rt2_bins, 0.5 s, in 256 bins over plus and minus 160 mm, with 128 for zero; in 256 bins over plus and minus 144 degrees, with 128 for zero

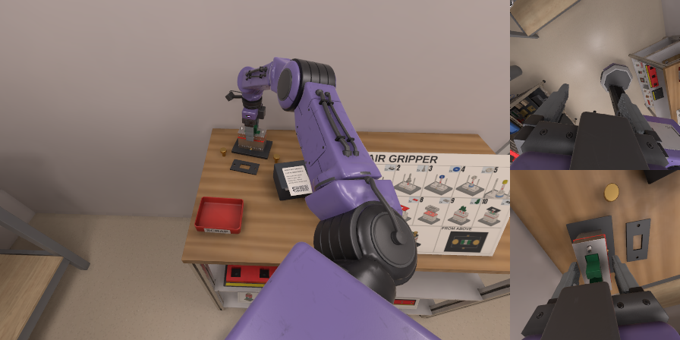R 548 -584 88, 0 0 -100, -42 91 0, 62. L 403 427 509, 0 0 -100, 0 -100 0, 94. Base. Head -50 49. Camera 99 -59 670, 42 -50 -76, -77 -64 0

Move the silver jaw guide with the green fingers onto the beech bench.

0 128 128 147 128 128 128 152 128 128 128 128 128 128 0 128 128 128 128 128
